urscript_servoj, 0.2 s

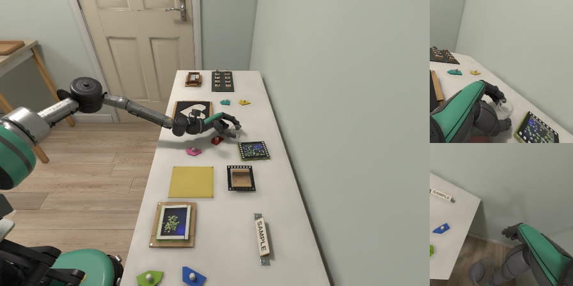R joints 127 35 -71 98 73 -103 64, 572 -98 1044, 0 -1 -100, 99 -11 0, 96, tips 15 -12 123, 21 106 124, 4 106 125, -13 107 122, -28 104 102. L joints -57 99 54 81 -5 -30 174, 679 628 833, 90 -7 -44, -18 -96 -21, 32, tips 15 -20 125, 24 -67 126, 6 -66 125, -10 -43 56, -22 -42 51. Torso joints 104. Base. Camera 730 -74 1410, -14 72 -68, 98 20 1
servoj([2.2121, 0.6083, -1.2357, 1.7123, 1.2806, -1.8015, 1.1099]) # right
rq_move(0) # right
set_thumb([0.015, -0.012, 0.123]) # right
set_index([0.021, 0.106, 0.124]) # right
set_middle([0.004, 0.106, 0.125]) # right
set_ring([-0.013, 0.107, 0.122]) # right
set_little([-0.028, 0.104, 0.102]) # right
servoj([-0.9885, 1.7274, 0.9406, 1.4110, -0.0895, -0.5245, 3.0343]) # left
rq_move(170) # left
set_thumb([0.015, -0.020, 0.125]) # left
set_index([0.024, -0.067, 0.126]) # left
set_middle([0.006, -0.066, 0.125]) # left
set_ring([-0.010, -0.043, 0.056]) # left
set_little([-0.022, -0.042, 0.051]) # left
set_torso([0.104])
set_base([0.000, 0.000, 0.0000])

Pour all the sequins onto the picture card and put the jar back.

servoj([-1.0495, 1.7234, 1.0051, 1.4068, -0.0951, -0.5223, 3.0294]) # left
rq_move(210) # left
set_thumb([0.017, -0.036, 0.121]) # left
set_index([0.023, -0.060, 0.124]) # left
set_middle([0.006, -0.059, 0.122]) # left
set_ring([-0.011, -0.043, 0.056]) # left
set_little([-0.021, -0.041, 0.051]) # left
set_base([0.000, 0.000, 0.0002])
